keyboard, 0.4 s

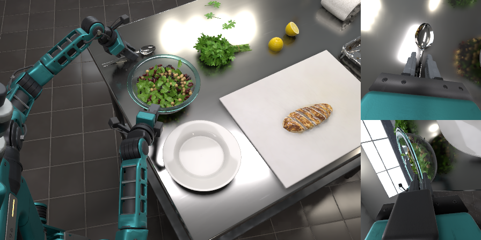R -65 867 581, 20 42 88, -9 91 -41, 11. L -166 948 896, 53 82 23, 39 0 -92, 26. Camera 966, 2 85 53, 100 -2 0

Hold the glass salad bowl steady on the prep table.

R> x11 L> r1
